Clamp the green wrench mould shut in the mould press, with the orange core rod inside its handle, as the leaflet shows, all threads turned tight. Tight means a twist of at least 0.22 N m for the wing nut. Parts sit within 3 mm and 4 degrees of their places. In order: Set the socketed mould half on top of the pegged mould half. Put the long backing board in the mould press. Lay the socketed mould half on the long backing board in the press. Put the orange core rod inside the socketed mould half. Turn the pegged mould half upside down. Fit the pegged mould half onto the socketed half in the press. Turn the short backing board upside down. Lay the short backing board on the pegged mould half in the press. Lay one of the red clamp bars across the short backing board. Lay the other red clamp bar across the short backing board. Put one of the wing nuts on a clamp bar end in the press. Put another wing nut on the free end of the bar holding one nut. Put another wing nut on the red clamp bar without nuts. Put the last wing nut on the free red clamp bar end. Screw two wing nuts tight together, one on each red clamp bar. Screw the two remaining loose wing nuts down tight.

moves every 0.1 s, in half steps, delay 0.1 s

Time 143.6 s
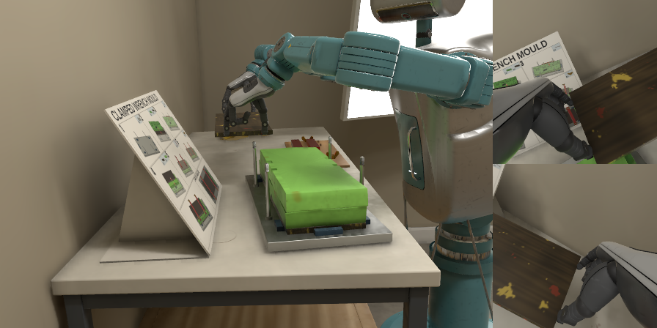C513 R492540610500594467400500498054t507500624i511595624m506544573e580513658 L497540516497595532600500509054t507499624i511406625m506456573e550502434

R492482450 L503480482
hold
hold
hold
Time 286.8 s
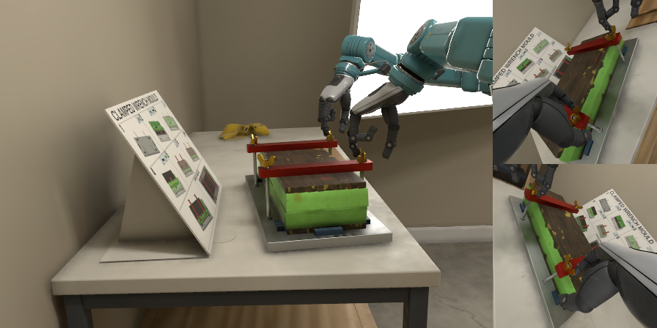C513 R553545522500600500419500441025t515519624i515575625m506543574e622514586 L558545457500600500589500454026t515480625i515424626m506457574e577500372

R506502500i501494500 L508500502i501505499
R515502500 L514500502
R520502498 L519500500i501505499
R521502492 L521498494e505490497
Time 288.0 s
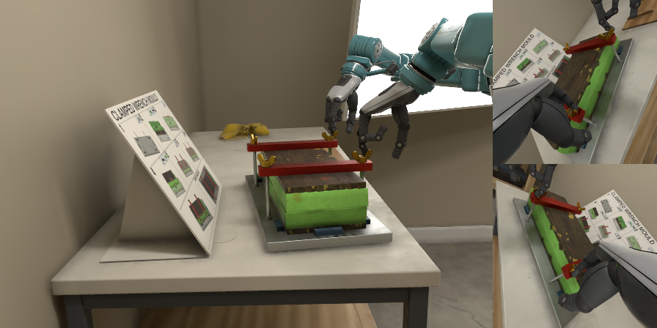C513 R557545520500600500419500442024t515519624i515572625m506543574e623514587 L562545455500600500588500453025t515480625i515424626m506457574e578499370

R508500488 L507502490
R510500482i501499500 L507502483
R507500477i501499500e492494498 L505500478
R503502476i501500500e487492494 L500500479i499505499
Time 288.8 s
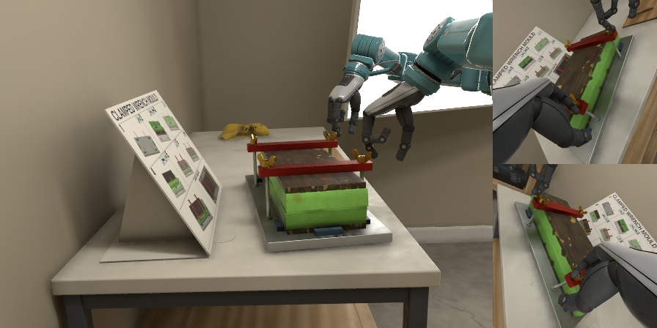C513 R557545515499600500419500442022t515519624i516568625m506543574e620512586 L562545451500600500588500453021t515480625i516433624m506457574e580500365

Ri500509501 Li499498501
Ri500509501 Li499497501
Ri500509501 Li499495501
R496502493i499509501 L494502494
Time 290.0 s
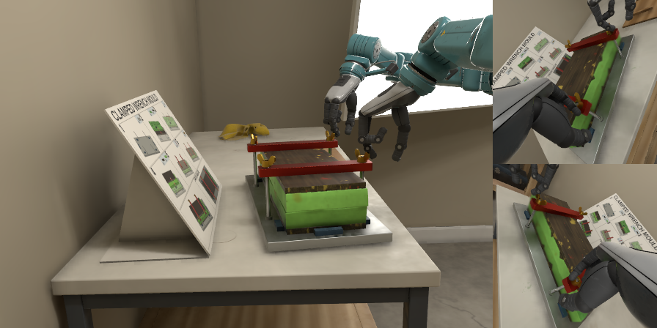C513 R555545514500600500420500440018t515519624i518561623m506543575e617513584 L560545450500600500587500451018t515480625i517438624m506457574e580501364

Ri495533501 Li495481502
Ri495535501 Li494479502
Ri494538500 Li494477501
R479504494i494540499 L481502492i493475501
R478504491i493542498 L487500494i493474501
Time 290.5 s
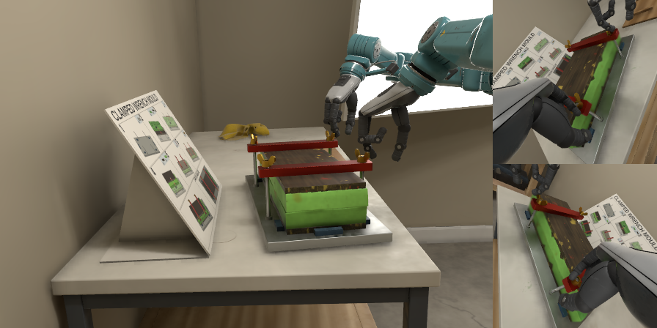C513 R555545514500600500420500440019t515519624i517563624m506543575e617513584 L560545450500600500587500451019t515480625i517437624m506457574e580501364

R476506489i493544497 L492500498i493474500
R477506487i493546496 L495498503i494474500
L491500501i495474498
Ri494547496 Li495476498
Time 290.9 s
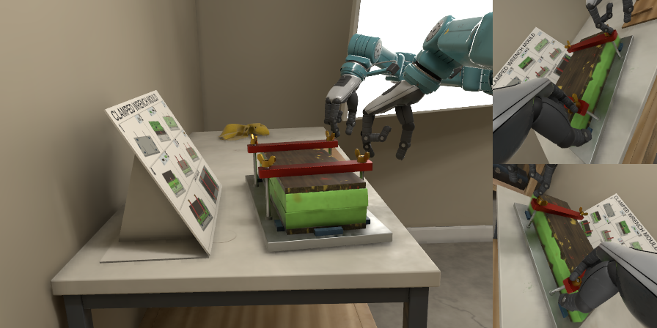C513 R555545513500600500420500441018t515519624i516562624m506543574e617513584 L562545451500600499588500452024t515480625i514426625m506456574e580500365

Ri495548497 Li496478498
hold
Ri496548497
L482502497i497480499
Ri497547496
Li498481499
Li498482499
Ri497547496 Li499483499
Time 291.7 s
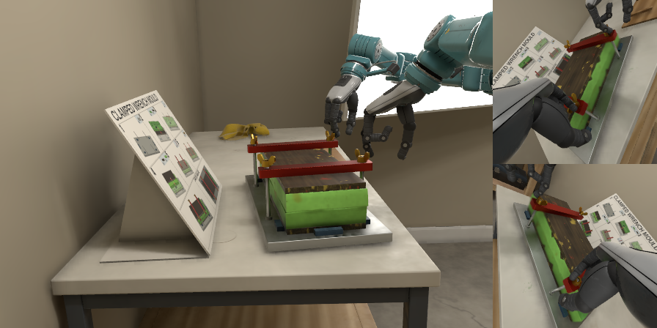C513 R555545514500600500419500441019t515519624i516563624m506543575e617513584 L563545451500600499588499453026t515481625i514423625m506456574e580500365

hold
Li499484500
Li498486499
Li498487499
Li498489499
Li497490500
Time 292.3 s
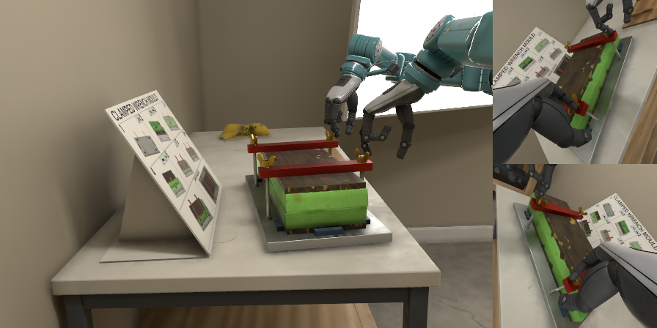C513 R555545514500600500419500441019t515519624i516563624m506543575e617513584 L563544451500600500588500453027t515481625i515420625m506456574e580500365

Li497490500
Li497491500
Li497492500
Li497493500
Li497494500
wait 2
Li498494500
Li498495499
hold
R486502491 Li498496499
R501498498 Li498497500
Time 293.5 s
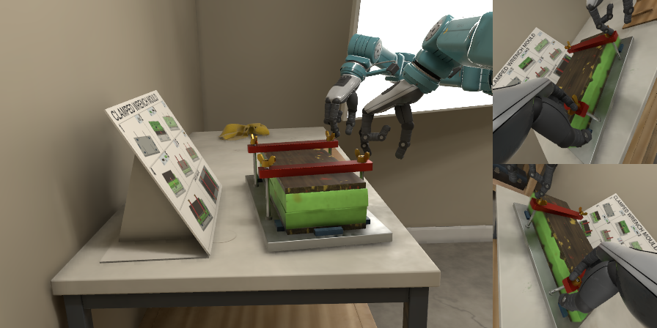C513 R555545514499600500419500441019t515519624i516563624m506543575e617513584 L562544451500600500588500452026t515481625i515422625m506456574e580500365

R502484499 L490488493i498498500
R492462493 L490468493i497498500
R462454495 L468460490e507478496
R430454497i497531495 L440466490i500502500e506486495
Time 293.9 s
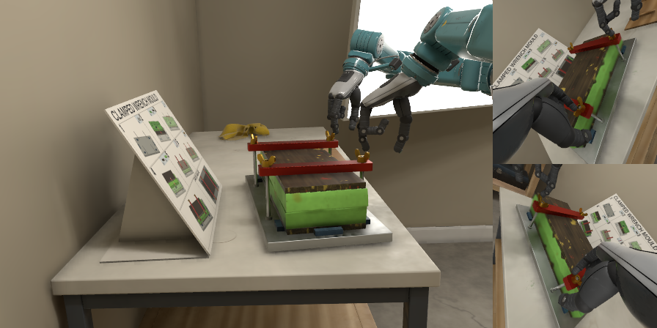C513 R556540514499600500419500441032t515519624i514589625m506543575e618512585 L560540450500600500588500453027t515481625i513422625m506456574e580498365

R411482504i500486502 L415482491i502504500e499500502
R397494508i501470504 L398492492e493510508
R389500508i502470503 L390500489e490514514
R387502507 L389502487e488514519
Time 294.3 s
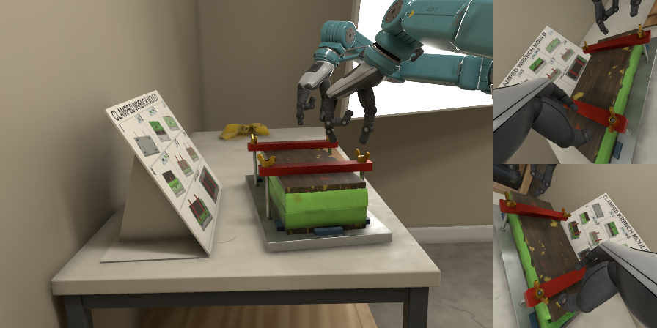C513 R536536515500600500419501441030t515519624i514585625m506543575e607509577 L541536448501600500588499453025t515481625i515425625m506457574e580497366

R387502507i501493500 L387502486
R389500508 L388502489
R401504507 L403504489
R423506506 L425506492
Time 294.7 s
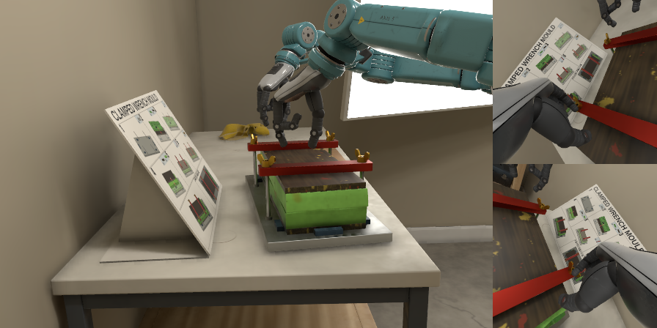C513 R513536517501600500419501441025t515519624i515575625m506543575e594508563 L518536446501600500588499453025t515481625i515425625m506457574e577500372

R455504503 L456504495
R480500502 L484502499
R496500501
hold
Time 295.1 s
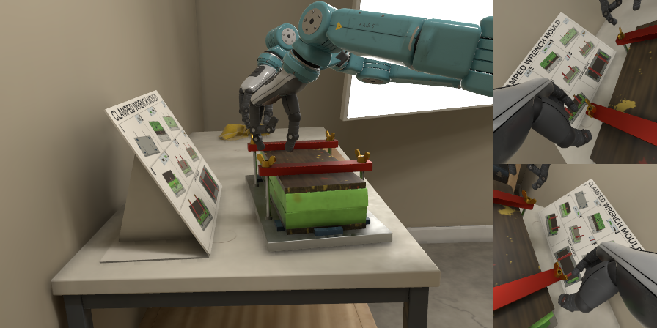C513 R504537518500600500419500441024t515519624i515574625m506543575e588508554 L510537445500600500588499453025t515481625i515425625m506457574e575502377

L500502500
R493510488 L495512503
R488522471 L488528505
R488532471 L488536505
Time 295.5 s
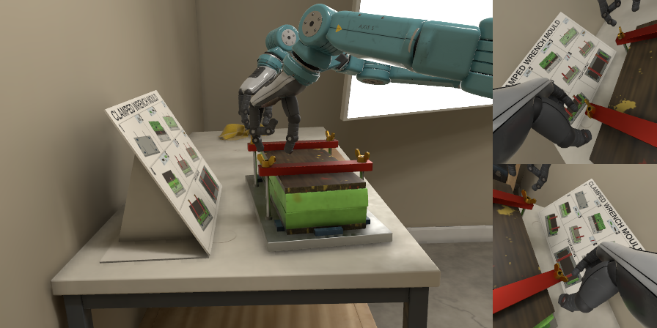C513 R504538516500600500419500441024t515519624i515574625m506543575e587508553 L509539446500600500588500453025t515481625i515425625m506457574e575503377

R494538486 L495534503
R497530503 L496522507e499502502
R497512516e503502509 L492510512e498498512
R505502525498500499500e509496517 L492502520
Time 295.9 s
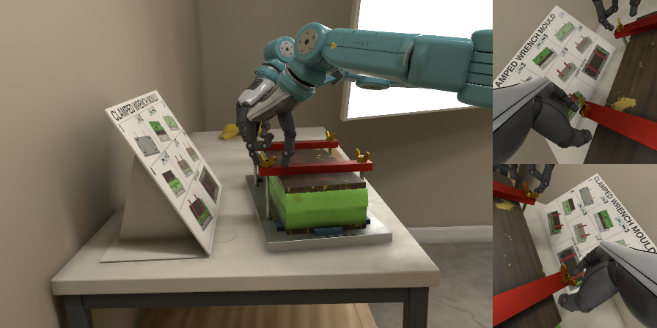C513 R502545514500600500419500441024t515519624i515574625m506543575e586512551 L507545447500600500589500453025t515481625i515425625m506457574e574505378

R514498529 L497500530
R524500524 L508500534
R531502514 L522502530
R536502499 L532500518
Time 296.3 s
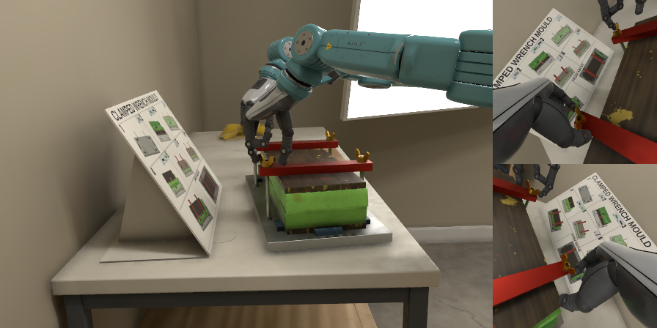C513 R506545519500600500419500441026t515519624i515577625m506543575e589512557 L508545453500600500589500454025t515481625i515425625m506457574e573505383

R536502486 L538498505i500501500
R527500475i501496500 L536500490
R517500465 L530500478i501504500
R504500459i501495500 L520500469
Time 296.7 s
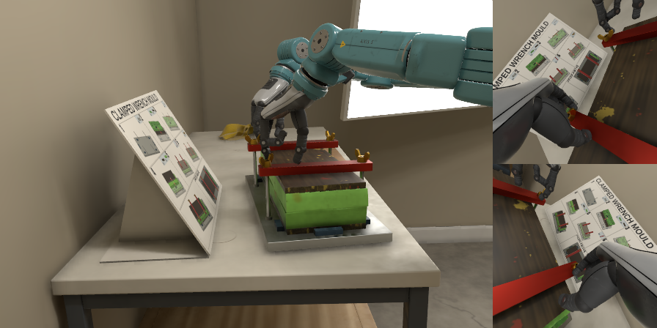C513 R512545516500600500419500442025t515519624i514576625m506543575e593513562 L515545453500600500589500453026t515481625i515422626m506457574e574505380

R490500459i501497500 L508500461i501506500
R475502467i501499500 L491502460i500507499
R465504477i501502500 L477502466500498500500
R462504495i501504500 L467502477i499503499
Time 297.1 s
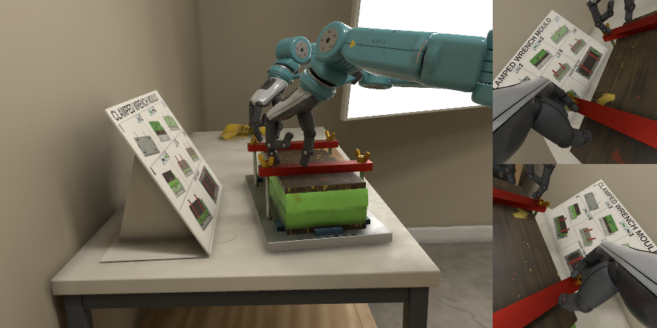C513 R509544509500600499419500441022t515519624i516569625m506543574e590512558 L516545446500600500588500453024t515481625i516428625m506457574e576505373

R463502512i500505501 L460502488e496496513
R470502524i499505501 L459504504i499498500
R479502533i499505501 L463504518i499496501
R495500538i499504500 L476504530i499495501
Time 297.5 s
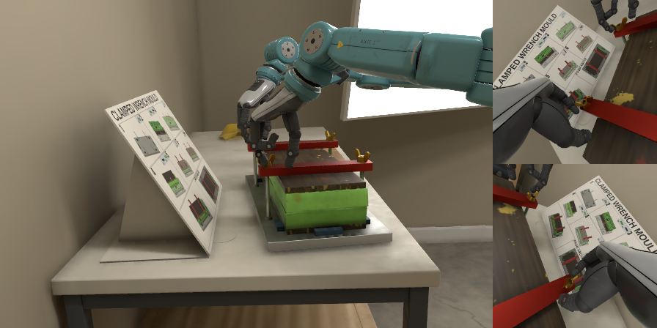C513 R502545512500600500420500441024t515519624i516573626m506543575e586512551 L509544445499600500589501454021t515480625i516432624m506457574e575505375

R509500538 L490502539i499494501
R522500530i499500500e522498538 L505500539i499495500
R531502520 L519500535i499495500
R537502507500500500500i499495499 L530500524
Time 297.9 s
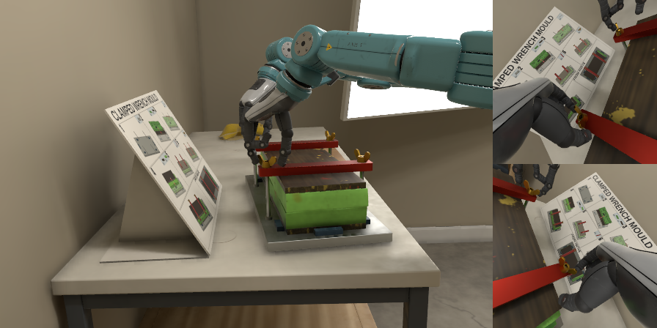C513 R505545518500600500419500441027t515519624i515580626m506543575e588512555 L507545452500600500589500454024t515480625i514426625m506457574e573505383

R538502493i500493499 L536500513
R532500478i500492499 L537500497i501501500
R523500467i501492499 L534500483
R510500461i501493500 L525500472i502504500
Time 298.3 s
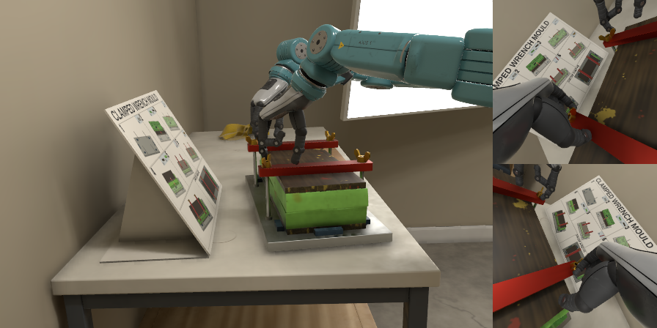C513 R511545517499600500419499441026t515519624i514577625m506543574e593513562 L514545454499600500589501454027t515480625i514420625m506457574e573505380

R496500457i502494500 L514500462
R482500463 L498500460i501506500e508496473
R471504472i501501500 L482500463i500507500
R464504489 L469500472i500506500
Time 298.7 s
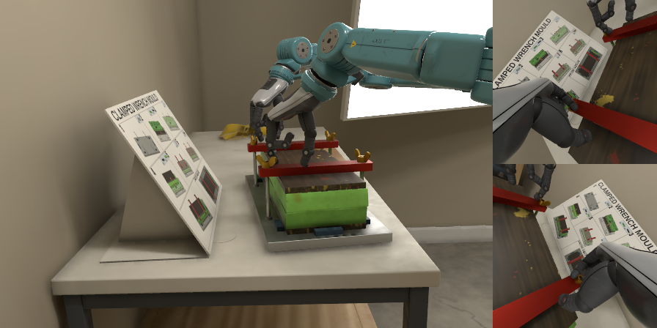C513 R510545510500600500419499441021t515519624i516568625m506543574e590512559 L516545447499600500589501453026t515481625i516424626m506457574e575505373

R461504503i500505501 L462502482i499504500
R468502517i500506501 L459504498
R476502530i499507501 L463504512i498499500
R489500536i499506501 L471504525
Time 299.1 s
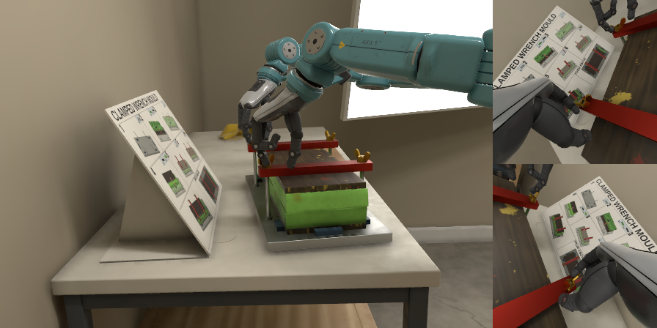C513 R503545511500600500420500440023t515519624i516571625m506543575e586512552 L509545444499600500589501454022t515481625i516432625m506457574e575505375

R501500538i499504500 L481504534i499497500
R517500534i499501500 L498502539i500497500
R529502528e526498544 L514500538i500496500
R535502515i499496500 L524500530i500495500
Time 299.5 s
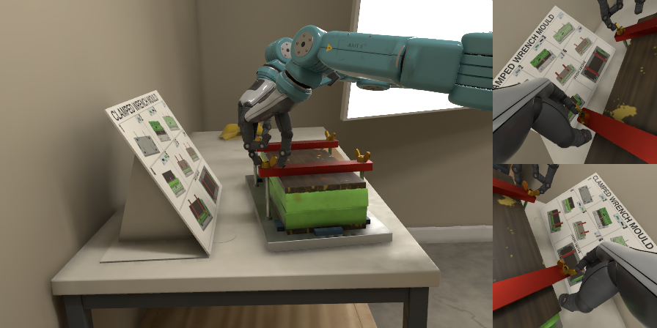C513 R504545518500600500420499441027t515519624i515580626m506543575e588513554 L507545451500600500589500454022t515480625i515431625m506457574e573506382

R540502500i499494499 L533498521i500494500
R536502484i500491499 L540498506
R530500471i501490499 L540498491i501500500e509490469
R516500461i502490499 L532500478
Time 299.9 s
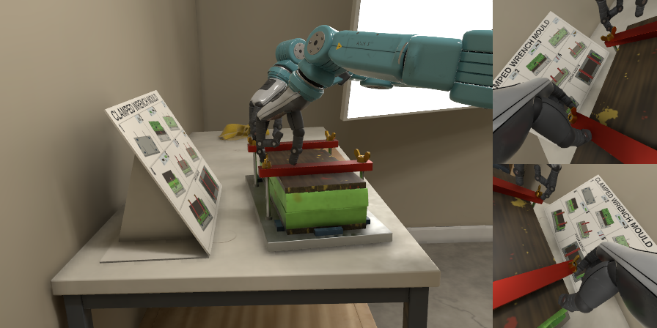C513 R510545518499600500419499442027t515519624i513580625m506543575e593513562 L513545454499600500589501454028t515480625i514419625m506457574e573505381

R506500454i502490499 L521500467i502507500
R493500454i502491499 L506500460i502510500
R480500463i502496500 L492500458i501510500
R468504482i501501501 L476502468i500508499
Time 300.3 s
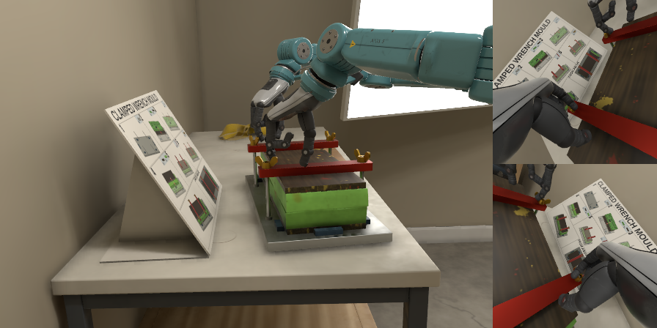C513 R510545510500600500419499441021t515519624i515567624m506543574e591512560 L517545448499600500589501454026t515481625i516422626m506457574e575504374

R463504497i501505501 L465502477i499505499
R470504508i500507502 L466502489
R481502513i499508501 L473502498i498499500
R490500512i499507501 L484504504i498497500
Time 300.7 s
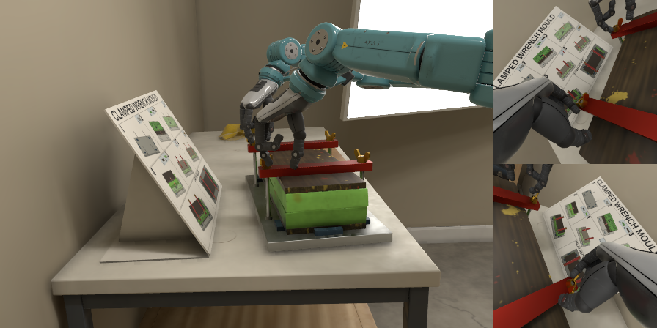C513 R504545510500600500420500441022t515519624i517569625m506543575e587512552 L511545444499600500589501454022t515480625i517432624m506457574e575505374

Ri498506500 Li498496501
Ri498504500 Li499495501
Li499494501
Li499493501
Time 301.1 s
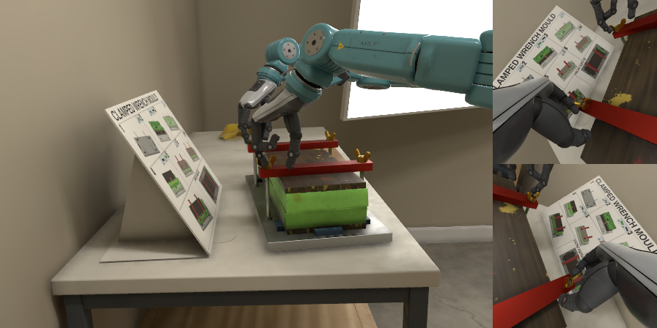C513 R503545511500600500420500441025t515519624i515575625m506543575e586512552 L510545445499600500589501454022t515480625i515431625m506457574e575506375

R497502503 L496504501i499492501
R495502509 L490502505i499492501
R495502517 L486502510i499493500
R496500520 L487502515
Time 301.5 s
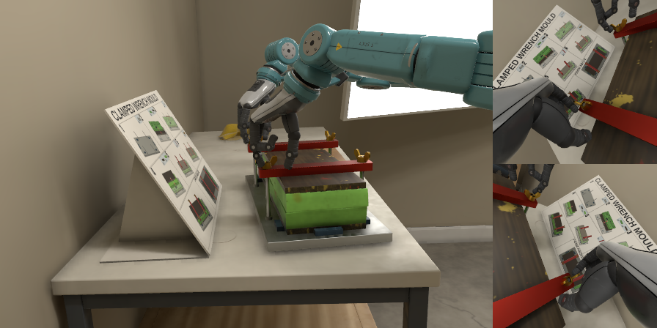C513 R503545512500600500420500440025t515519624i515576625m506543575e586512552 L509545445499600500589501454025t515480625i515426626m506457574e574506376

R500500519i499499500 L490502518i500496500
R505500516 L495500515
R506500514i499497500 L500500515i501499500
Ri500496500 Li501501500
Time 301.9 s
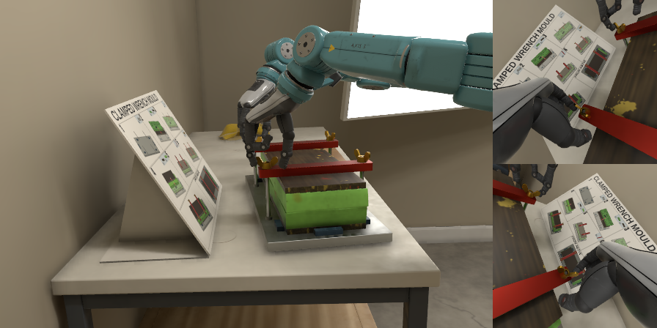C513 R503545515500600500420500441026t515519624i515578626m506543575e587512553 L507545448500600500589500454027t515480625i514422626m506457574e573506380

Ri500495500 Li501502500
Li501502500
Ri500495500 Li501503500
Ri501495499
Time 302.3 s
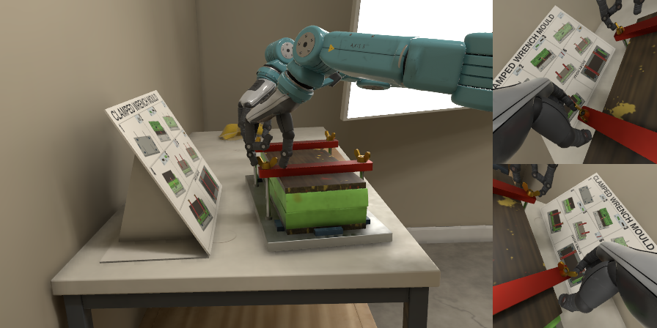C513 R503545516500600500419500441026t515519624i514577626m506543575e588512554 L507545449500600500589500454026t515480625i515423626m506457574e573506381

R505502506i501495499 L502500507i501503500
R509502511i501495499 L502500513i501504500
R513500512 L507500517
R516500509 L513500521
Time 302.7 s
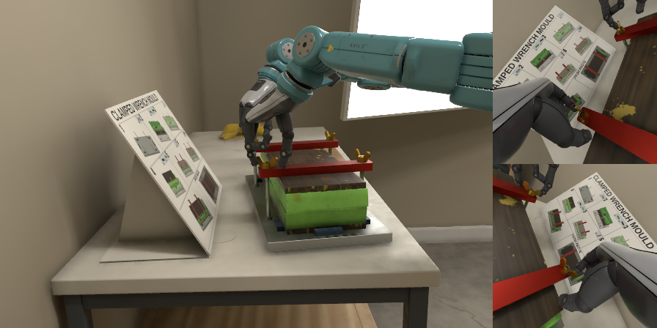C513 R504545517500600500419500441025t515519624i515575625m506543575e588512555 L507545450499600500589500455025t515480625i514424625m506457574e573506381

R517500505i500495499 L516498522i502504500
R518500503 L521498521e499492504
R516500503i501490499 L523498522i503505499e499494502
R514500502i502487499 Li504507499e499498502
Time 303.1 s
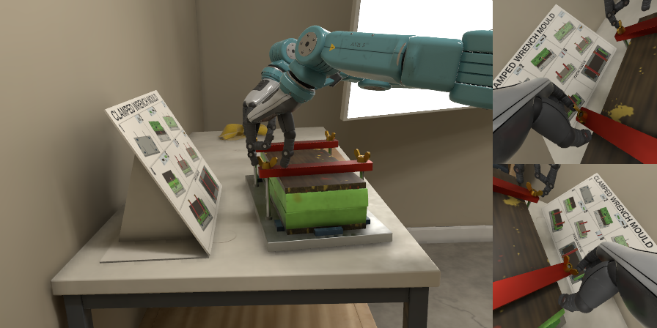C513 R506545518499600500419499441028t515519624i513581625m506543575e590513559 L508545450499600499590500457027t515481625i513421626m506457574e573505381

Ri503485499 Li504509499
Ri504483499
Ri504481499 Li505510499
Ri504480498 L516498522i505511499
R514500502i504478497 L512498516i505512499
R520502504i504477497 L507498511i505512499
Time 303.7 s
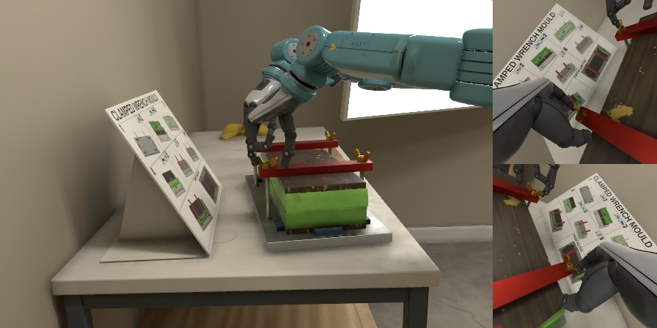C513 R506545518499600500419499442029t515519624i513582626m506543575e591513559 L508546450499600499590500457027t515481625i513421625m506457574e573505381

R524502505i504475496e509496513 L503498503i506512499
R525502506i505472496e512494516 L502498499i505512499
Ri505468495e507500511 L502498499
R520502504i506465494
